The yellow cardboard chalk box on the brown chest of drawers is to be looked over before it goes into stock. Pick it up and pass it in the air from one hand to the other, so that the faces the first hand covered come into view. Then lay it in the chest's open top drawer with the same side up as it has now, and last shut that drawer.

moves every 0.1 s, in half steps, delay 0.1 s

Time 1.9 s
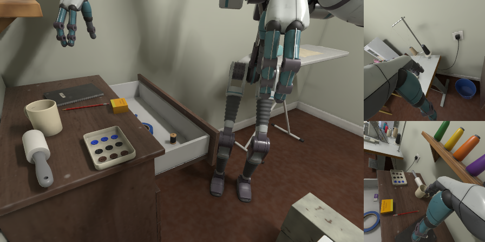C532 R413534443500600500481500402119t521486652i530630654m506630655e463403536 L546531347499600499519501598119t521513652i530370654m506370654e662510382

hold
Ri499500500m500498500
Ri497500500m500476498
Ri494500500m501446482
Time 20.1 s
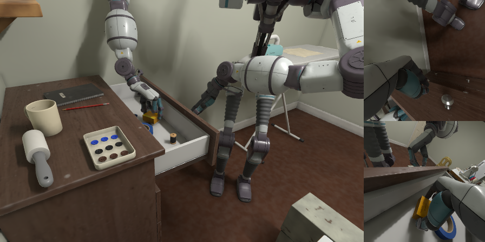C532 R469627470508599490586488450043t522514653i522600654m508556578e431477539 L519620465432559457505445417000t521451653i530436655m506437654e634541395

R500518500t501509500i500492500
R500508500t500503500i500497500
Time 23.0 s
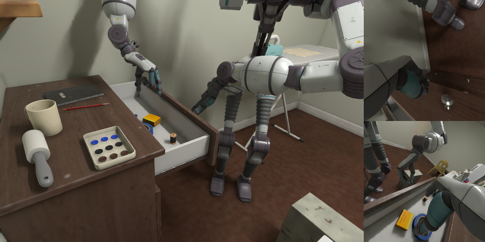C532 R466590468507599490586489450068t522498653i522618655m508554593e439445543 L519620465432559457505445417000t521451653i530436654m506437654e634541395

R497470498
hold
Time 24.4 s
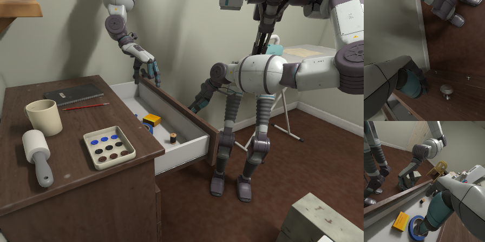C532 R465583468508599490586488450068t522498653i522618655m508554593e441439543 L512620460432560457505445417000t522450653i530435655m506437653e628537394

L441500462t504470486i498522490m500510496
L434500455t504470486i498522490
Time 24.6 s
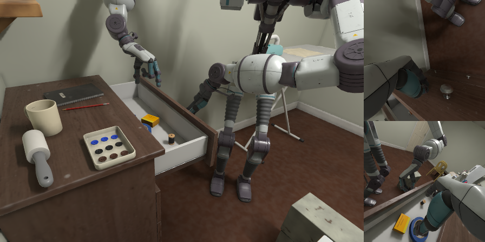C532 R465582468508599490586488450068t522498653i522618655m508554593e441438543 L507620458432560457504445417000t521448652i530436654m506437653e625535394

L424498447e475508511
L416496442e487544525
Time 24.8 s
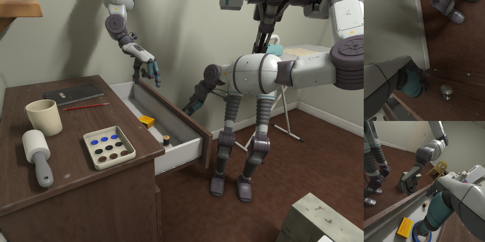C532 R465582467508599490586488450068t522498653i522618655m508554593e441438543 L501620454432560457504445417000t521446651i532437654m505438652e622534395

L411496439e488562535
L405496436e481566543
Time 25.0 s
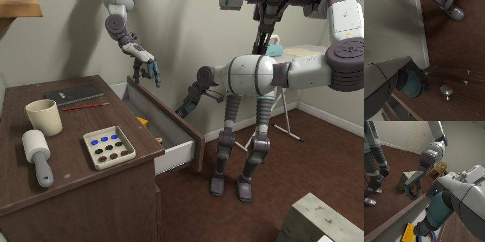C532 R465582468508599490586488450068t522498653i522618655m508554593e441438543 L495620450432560457504445417000t521446651i532437654m505438652e621537396

L405498436e476568551
L409496438t504479491i497517492m501506498e472568558
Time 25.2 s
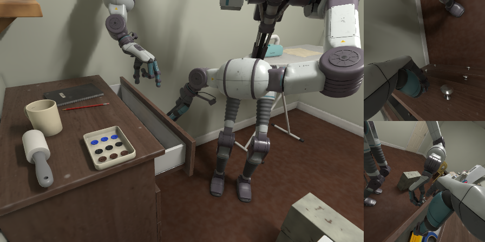C532 R465582468508599490586488450068t522498653i522618655m508554593e441438543 L486620444432560457504445417000t521445651i532437654m505438652e620544401

L418496446t502486494i498512495m501504499e467564559
L427498451t501493497i498507497m500501500e465556558
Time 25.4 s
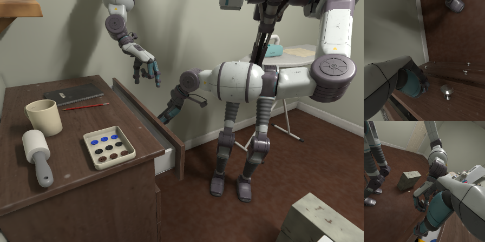C532 R465582467508599490586488450068t522498653i522618655m508554593e441438543 L477620438432560457504445417000t521446651i532437654m505438652e617551406

L437498457t500500499i499502499m500499501e462536547
L444498461t500503500i499500500m500498502
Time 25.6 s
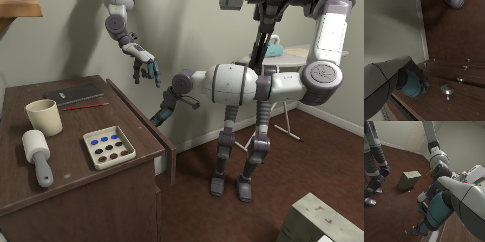C532 R465582468508599490586488450068t522498653i522618655m508554593e441438543 L471620433432560457504445416000t521447652i532436655m506438652e613557412

L451500468
L458500472
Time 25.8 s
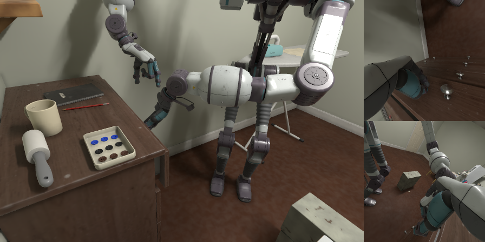C532 R465582468508599490586488450068t522498653i522618655m508554593e441438543 L466620429432560457504445416000t521449652i531436655m506438652e610558415

L467500478t501495498i499504498m500501501
L472500481t502482493i499512494m500504499
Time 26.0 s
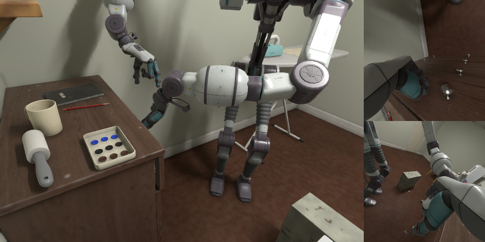C532 R465582468508599490586488450068t522498653i522618655m508554593e441438543 L462620427432560457505445417000t521450652i531436655m506438652e606557416

L474500485t504471487i498520491m500508497
L474500485t504471487i498520491
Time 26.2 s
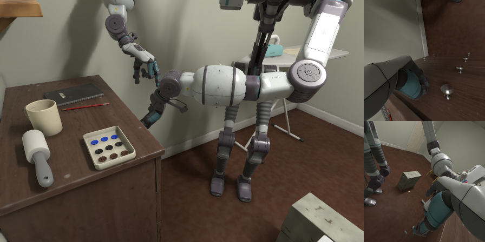C532 R465582468508599490586488450068t522498653i522618655m508554593e441439543 L460620426432560457505445417000t520448651i531437654m506438652e605557417

L475498483
L475496483501498503500t506473488i501521490
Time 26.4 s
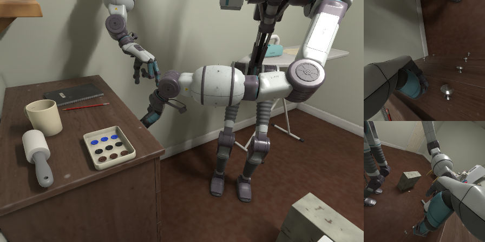C532 R465582468508599490586488450068t522498653i522618655m508554593e441439543 L460620426432560457504445417000t519446651i528437654m506439651e604557417

Lt507473488m501508498
hold
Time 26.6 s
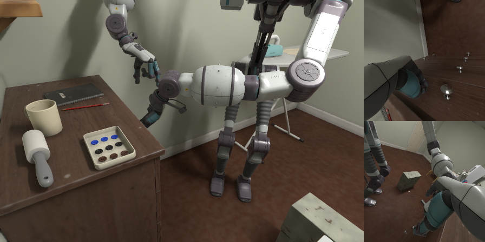C532 R465582468507599490586488450068t522498653i522618655m508554593e441438543 L460620425432560457504445417000t518446651i527436654m505438651e604557417

Lt506479491i502517492m501506499
L485496491t504486494i503512495m500503500
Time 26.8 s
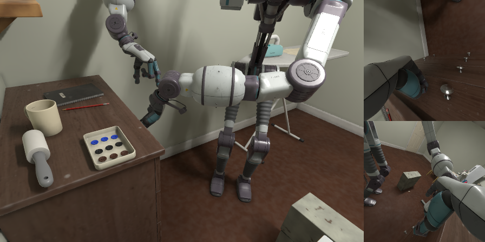C532 R465582468508599490586488450068t522498653i522618655m508554593e441438543 L460620425432560458504445416000t518446651i527436654m506438651e604557417

L502496501t503494497i501506498m499501502
L524494519t501498498i498502499m499499502
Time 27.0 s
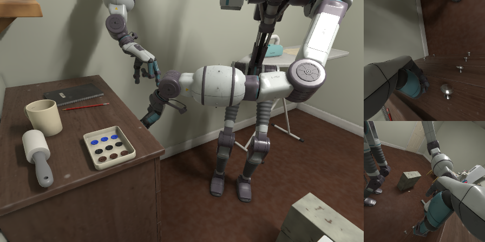C532 R465582468508599490586488450068t522498653i522618655m508554593e441438543 L460620425432559457504445417000t520446651i532437654m506437652e604557417

L549492534t500511500i500491501m499488502
L563486543t500525502i501481502m498478502
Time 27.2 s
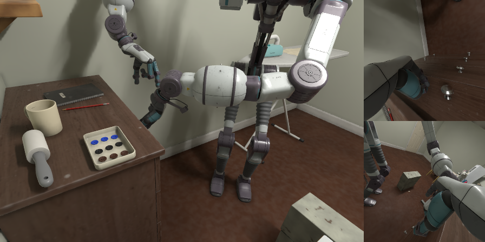C532 R465583467508599490586488450068t522498653i522618655m508554593e441439543 L461619427432559457505445417000t520447651i531436654m505438653e607557416

L566482542t500529502i501474502m500478501
L560484541t500520501i499479500m501483500
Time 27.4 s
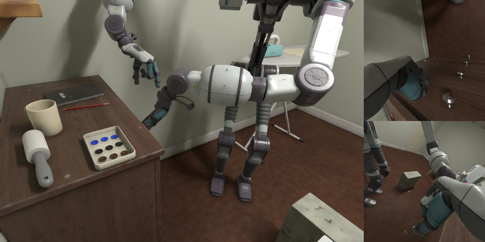C532 R465583468508599490586488450068t522498653i522618655m508554593e441439543 L468618431432559457506445417009t520457651i532428655m504426655e613559415

L551486535
L544488531t501502500i499496499
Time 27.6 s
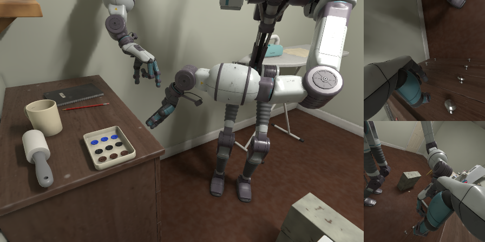C532 R465582468508599490586488450068t522498653i522618655m508554593e441439543 L475616436432559456506445417042t520475652i532412656m505413655e618561413

L538490525t501500501
L527494517i499501500
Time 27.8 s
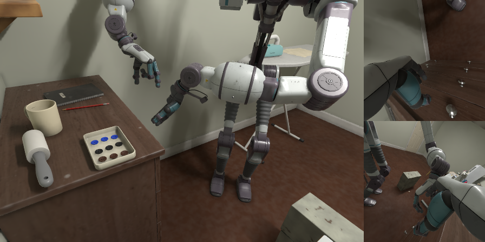C532 R465583467508599490586488450068t522498653i522618655m508554593e441439543 L481614440432559457506445417048t520477652i531408655m505409655e624562412

hold
Lt500499500
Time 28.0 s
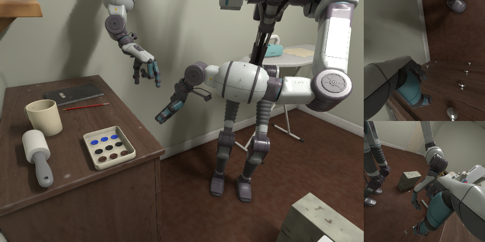C532 R465583468508599490586488450068t522498653i522618655m508554593e441439543 L483614441432559456506445417047t521477653i531408655m505409655e625563412

L498500499t501498500m501500500
hold
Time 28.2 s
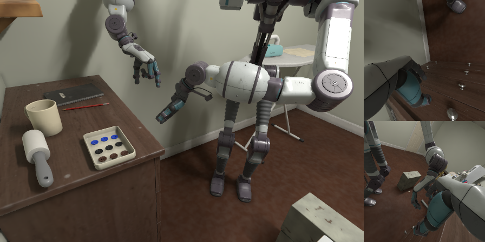C532 R465583467508599490586488450068t522498653i522618655m508554593e441439543 L483614441432559457506445417047t521476653i530409655m505409655e625563412

Li500501499
hold
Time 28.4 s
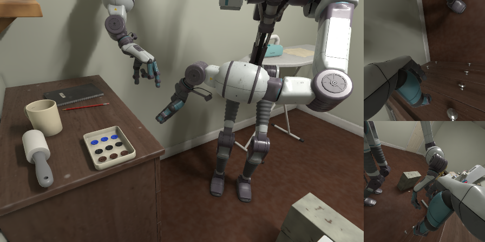C532 R465583467508599490586488450068t522498653i522618655m508554593e441439543 L483614441432559457506445417046t521475653i530409655m506409655e625563412

hold
hold
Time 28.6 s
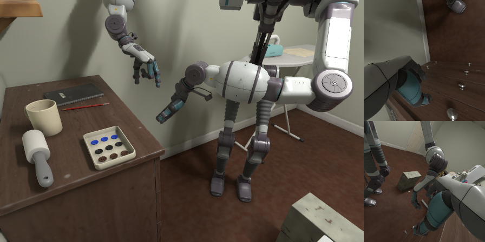C532 R465583467508599490586488450068t522498653i522618655m508554593e441439543 L483613441432559457506445417045t521475653i530410654m506409655e625563412

hold
hold
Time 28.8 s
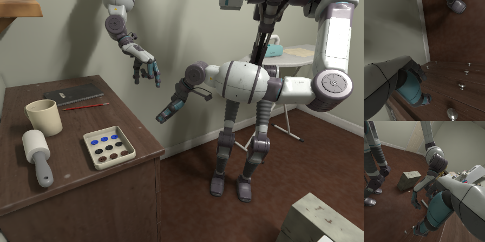C532 R465583467508599490586488450068t522498653i522618655m508554593e441439543 L483614441432559457506445417045t521475653i530410654m506409655e625563412

hold
hold
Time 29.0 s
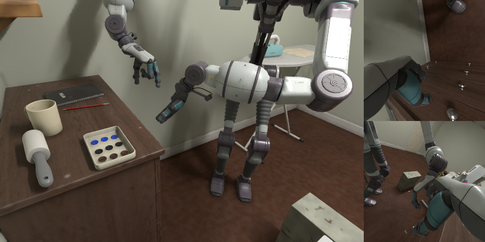C532 R465583467508599490586488450068t522498653i522618655m508554593e441439543 L483613441432559457506445417045t521475653i530410654m506409655e625563412

hold
hold
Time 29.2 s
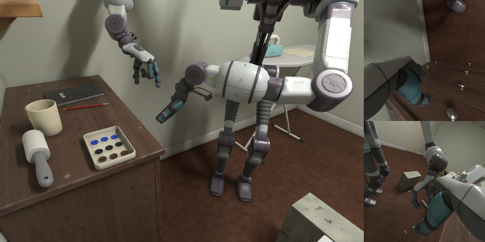C532 R465583467508599490586488450068t522498653i522618655m508554593e441439543 L483613441432559457506445417045t521475653i530410654m506409655e625563412

hold
hold
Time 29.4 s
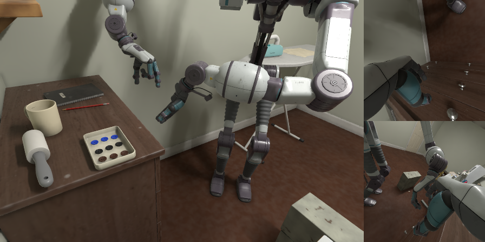C532 R465583467508599490586488450068t522498653i522618655m508554593e441439543 L483614441432559457506445417045t521475653i530410654m506409655e625563412

done
